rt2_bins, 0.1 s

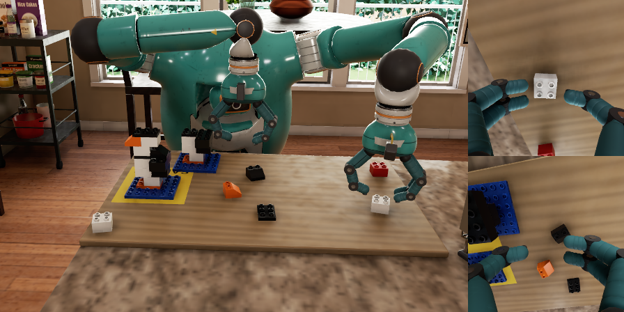R 420 26 87, 1 -1 -100, 18 98 0, 43, tips 0 -31 129, 12 29 130, -12 30 131. L 583 275 39, -1 0 -100, -35 -94 1, 43, tips 0 31 130, 12 -29 131, -12 -29 131. Base. Camera 1361 -25 438, -93 3 -38, 3 100 1

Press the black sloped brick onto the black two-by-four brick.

0 131 134 120 128 128 155 168 128 128 128 128 128 128 128 128 128 128 128 128 128 128 128 168 128 128 128 128 128 128 128 128 128 128 128 128
